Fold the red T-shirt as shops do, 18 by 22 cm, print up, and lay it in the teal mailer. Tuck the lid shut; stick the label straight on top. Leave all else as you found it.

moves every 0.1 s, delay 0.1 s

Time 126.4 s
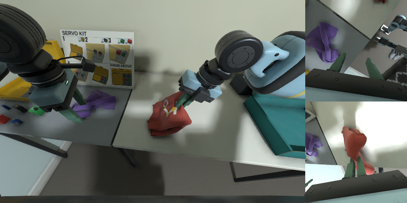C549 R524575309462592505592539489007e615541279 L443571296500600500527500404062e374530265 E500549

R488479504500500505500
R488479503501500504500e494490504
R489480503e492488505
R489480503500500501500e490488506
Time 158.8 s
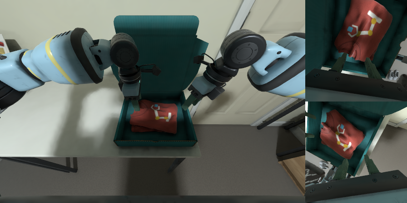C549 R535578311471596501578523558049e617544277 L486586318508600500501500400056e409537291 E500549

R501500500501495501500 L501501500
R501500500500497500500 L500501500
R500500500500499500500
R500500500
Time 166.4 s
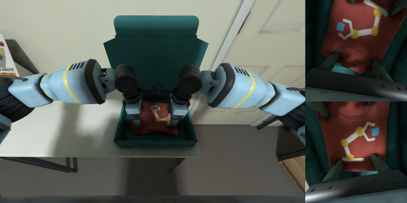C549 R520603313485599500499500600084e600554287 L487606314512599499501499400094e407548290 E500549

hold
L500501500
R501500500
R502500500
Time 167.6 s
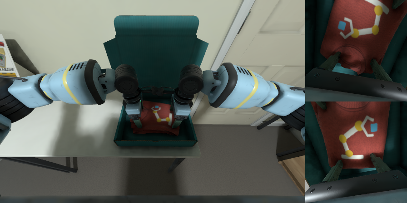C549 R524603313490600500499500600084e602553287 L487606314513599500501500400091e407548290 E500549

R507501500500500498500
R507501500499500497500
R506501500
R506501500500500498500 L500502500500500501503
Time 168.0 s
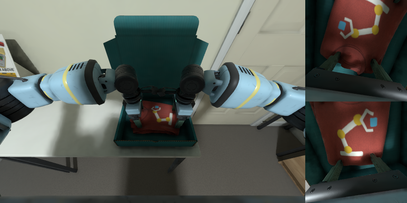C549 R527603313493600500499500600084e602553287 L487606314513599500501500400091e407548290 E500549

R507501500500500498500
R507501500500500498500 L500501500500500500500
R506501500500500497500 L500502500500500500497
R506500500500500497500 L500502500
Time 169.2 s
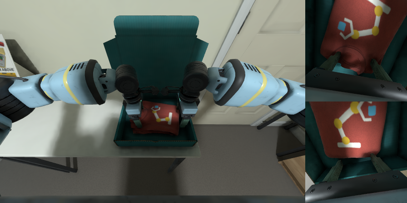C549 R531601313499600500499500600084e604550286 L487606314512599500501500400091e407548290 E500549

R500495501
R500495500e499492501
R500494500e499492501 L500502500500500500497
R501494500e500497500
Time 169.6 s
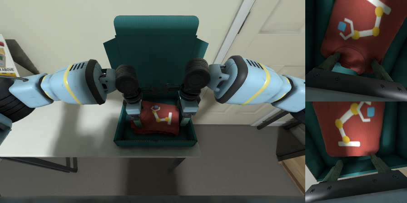C549 R531598313500600500499500600084e604548286 L487606314512599500501499400094e407548290 E500549

R501495500 L500501500
R500495500
R500494500 L500502500
R500494500
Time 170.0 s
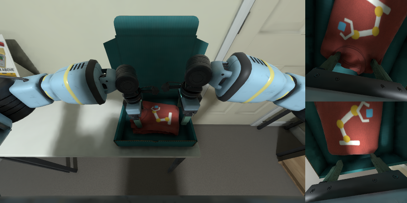C549 R532596313499600500499500600084e604547286 L487606314512599499501499400091e407548290 E500549

R501494500 L500502501500500500503
R501495500
R501495500
R500494500 L500501500501500500497
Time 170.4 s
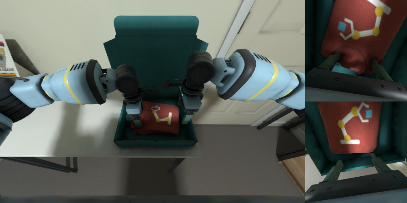C549 R532594313499600500499500600084e604546286 L487606314512599499501499400094e407548290 E500549

R500494500
R500495500 L500502500
R501495500
R501494499
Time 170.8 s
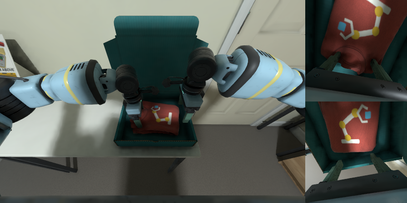C549 R532591313499600500499500600084e604545286 L487606314512599499501499400091e407548290 E500549

R501494499
R500495500 L500501500500500500503
R500495500
R501494499 L500502500501500500497
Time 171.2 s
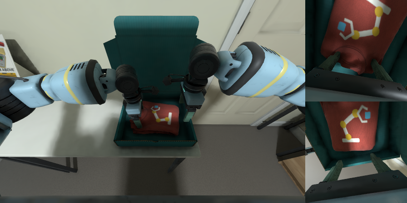C549 R532589313500600500499500600084e604544286 L487606314512599499501499400094e407548290 E500549

R501494499
R500495500
R500496500 L500502501
hold
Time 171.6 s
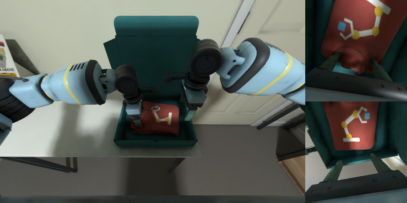C549 R533586313499600500499500600084e604543286 L487606314512599499501499400091e407548290 E500549

hold
L500502501500500500503
hold
hold
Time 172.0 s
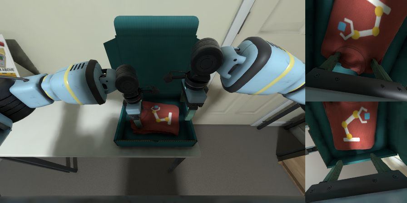C549 R533586312499600500499500600084e604543286 L487606314512599499501499400094e407548290 E500549

L500501500501500500497
hold
L500502500
hold
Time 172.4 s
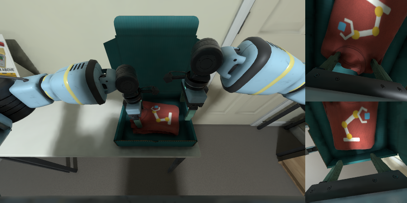C549 R533586312500600500499500600084e605543286 L487606314512599499501499400091e407548290 E500549

hold
R501499500 L500497501
R502497500500500502500 L500492501
R502494500500500504500 L500484501501500500503
R503493499500500506500 L499477500
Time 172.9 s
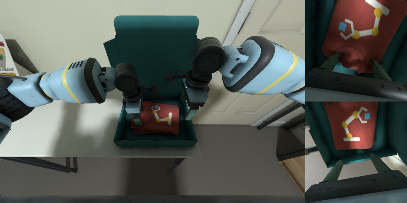C549 R533585312498600500499500600084e605543286 L487604314512599499501499400091e407548290 E500549

R504492499500500507500 L498474500501500498500
R504492499499501507500 L498475500501500497500
R503492499500500507500 L495476499500500496500e488489495
R504492499500500507500 L492477498500500494500e485489493
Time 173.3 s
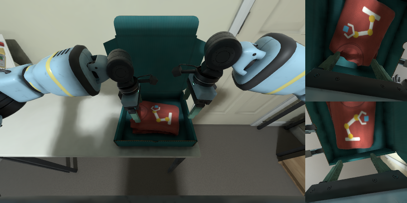C549 R535581312488599500500500600084e610543283 L486593314515599501501501400094e405543289 E500549

R504492499500500507500 L489477497500500493500
R504492499500500507500 L486477497500500494500
R504492499499500507500 L483479497500500494500
R504493499499500506500 L482482496500500494500
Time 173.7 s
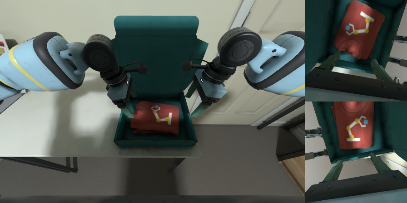C549 R537578312477597500499500600084e615544279 L481583313524597501501501400094e397540285 E500549

R503494499500500505500 L485487497499500496500
R501496500500500503500 L490492498499500498500
L496496499
R500500500
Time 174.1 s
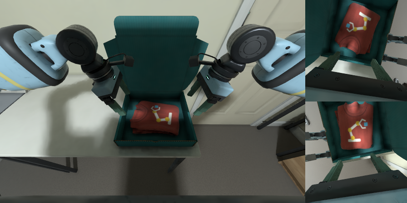C549 R538576311471596499499500600084e618545276 L475577312530596501501500400094e390539281 E500549

L500500500
hold
R501500500 L499499500500500500497
R503498501500500501500 L496498500500500499500
R507495501500500502492 L491495499500500498492
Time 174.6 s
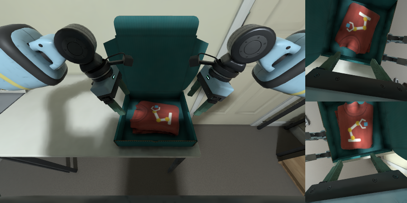C549 R538576311471596499499501600084e619545276 L475577312530596501501500400091e389539280 E500549

R513490502500500504500e512495489 L483491499500500496500
R519485504500500506490 L475486499500500495490
R524481506500500507500 L469482500500500494500
R526479507500500508491 L466479502500501493489
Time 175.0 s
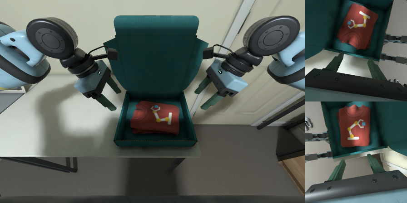C549 R544570313464593499499500600066e623543272 L466572312536593501501500400073e383539275 E500549

R525478509500500509500 L466478505500501492500e477497476
R522478510500500508490 L470478507500500492490
R519479512500500508500 L474478510500500492500
R516479512500500509493 L479479512499500492489
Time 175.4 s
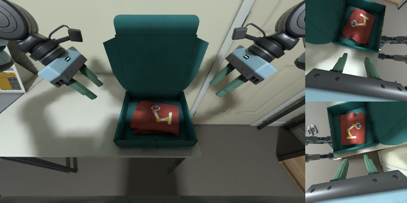C549 R555560317453588499499500600047e629542266 L452562314547588501501501400052e373538265 E500549

R511480512500501509500 L485479514499500493500
R507480513500501508500 L490479515500500493500
R503481516501500507500e495494506 L495479517500501493500
R501481519500500506500e491492511 L498480520500500493500
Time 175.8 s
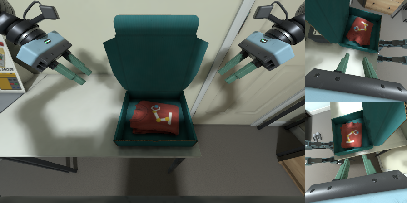C549 R559551322442581500500500600040e629542265 L446553320556583500501500400041e372538263 E500549

R500482523500500505500e488492514 L501480524500500493500
R500483527500500505500 L501481527500500494500
R499483530500500506500 L502481531500500494500
R498484531500500506500 L503482533500500494500
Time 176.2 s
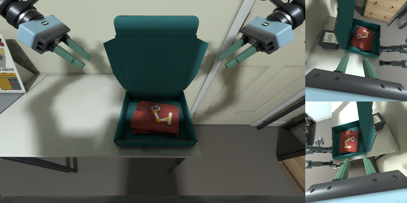C549 R559543333435576499499500600040e624539271 L446544331564577500500500400041e377536269 E500549

R497486530501500505500 L504484531501500494500
R497489525501501504500 L505486526501500495500
R497492518500501503500 L504490519500499497500e516491512
R498495511 L503495512e510494506
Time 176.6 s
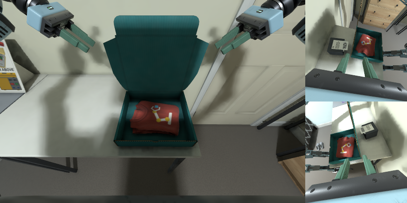C549 R558538345430571500500500600040e615536279 L448538344570571500500500400041e386534277 E500549

R499498505 L501498505e503497501
hold
L500499500500500499500
hold
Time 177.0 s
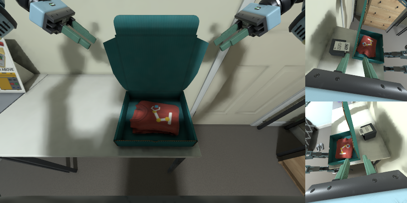C549 R558537347429571500500500600040e612535281 L448536346571571501501500400041e389531279 E500549

hold
R498502500 L503503501500500500497
R494505500500500500496 L506506501500500500495
R490509500 L510509501
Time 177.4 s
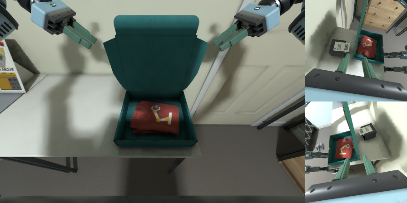C549 R557537347429571500500500600040e612535281 L449537346571570500501500400036e389532279 E500549

R487512500500500500493 L512511502501500501497
R486513499 L514512502
R486512499500499500497 L514513501
R486513500e499506500 L514514501
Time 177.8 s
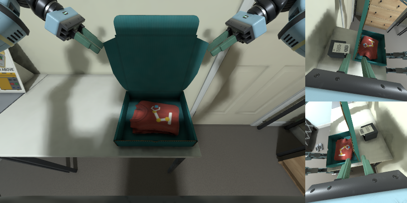C549 R551542346429571500500500600030e612538281 L454542347570571501501501400033e390534280 E500549

R485513500501500500490e500506500 L514514501500500500487
R486513500e500507500 L514514500
R487513500500500500496e498506502 L513513500500500500496
R490510500e499505500 L510510501
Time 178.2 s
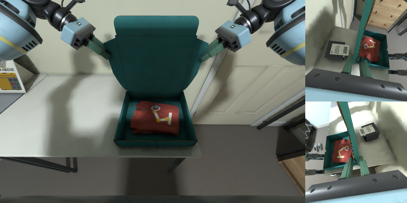C549 R545548347429571500499499600016e611541282 L461548347570571501500501400016e391537281 E500549

R493507500e500504499 L507507500
R497503500
hold
hold
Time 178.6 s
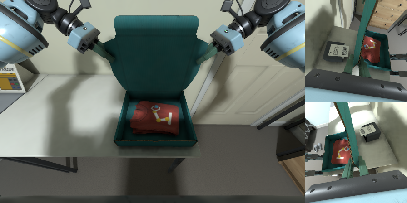C549 R543551347429571500499500600016e611542282 L463551347570571501500501400016e392539282 E500549

hold
R500500500
R500500500500500501497 L500500501500500500497
hold
R500500500500500500496 L500500500500500500495
hold
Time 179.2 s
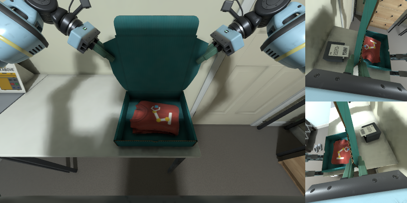C549 R543551347429570500499500600010e611542282 L463551347570571501500501400010e392539282 E500549

hold
L501500500499499500500
R500500500500500500497 L501500500499499500497
hold
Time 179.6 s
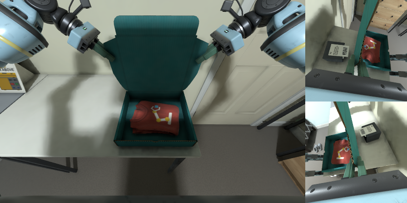C549 R543550347429570500499500600004e611542282 L463551347570571501501500400005e392539282 E500549

hold
hold
R500501499499502500500 L500499499500499499500
R500501498499505500500 L500499498501496499500
R500500497500508500500 L500499497501492500500
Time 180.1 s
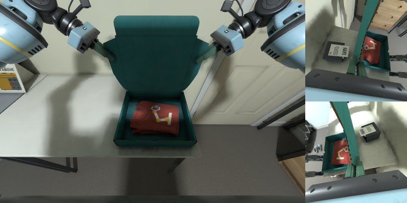C549 R543551346429570501501500600004e611542282 L463550347571570502503500400004e391539282 E500549

R500500497500511500500 L500499497500489500500
R500500497500513500497 L500500497500487500497
R499500497500515500500 L500500497500486500500
R499499497500515499500 L500499497500485500505e485495487
